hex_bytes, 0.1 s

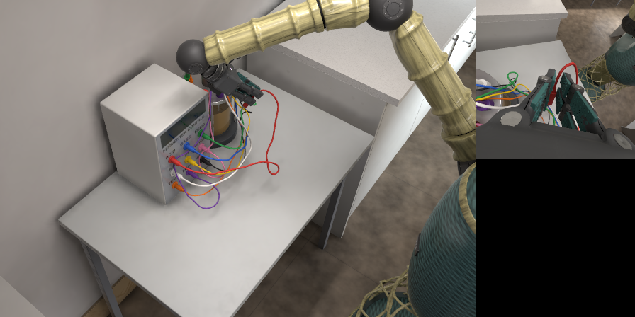R 56 966 1054, 66 72 21, 32 -2 -95, 12. Base. Camera 1283, 1 76 65, 100 -2 0

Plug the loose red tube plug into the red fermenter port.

8367787AB9718966BDFF5800800800
